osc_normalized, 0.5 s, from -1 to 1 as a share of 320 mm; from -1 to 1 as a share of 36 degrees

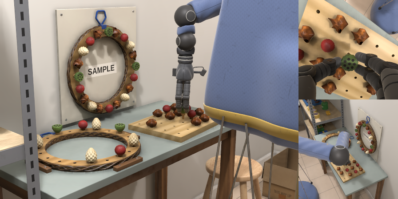R 587 -322 91, -1 2 -100, -50 87 3, 27, tips 0 -25 176, 15 24 178, -15 25 178. Base. Camera -429 1027 546, 65 -72 -25, -75 -67 0

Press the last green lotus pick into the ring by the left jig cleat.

[0.039, 0.248, 0.114, 0.000, 0.000, 0.000, 0.84, 0.000, -0.001, 0.001, 0.000, -0.001, 0.001, 0.000, -0.003, -0.002, 0.000, 0.000, 0.001]
